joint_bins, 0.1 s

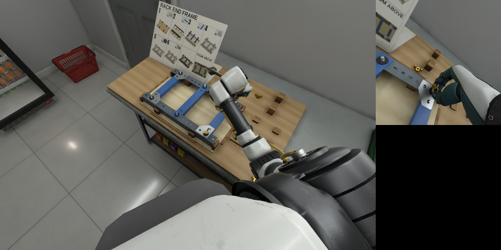R joints 9 24 96 -9 -89 63, 440 -457 105, 0 0 -100, 43 -90 0, 7, tips 16 34 125, 24 57 126, 6 56 125, -10 43 56, -22 41 51. Torso joints 440. Base. Head -26 57. Camera 54 -35 709, 48 -23 -84, -44 -90 0

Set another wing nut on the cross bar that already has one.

128 128 129 128 127 128 0 128 128 128 128 128 128 128 128 128 128 128 128 128 128 128 128 128 128 128 128 128
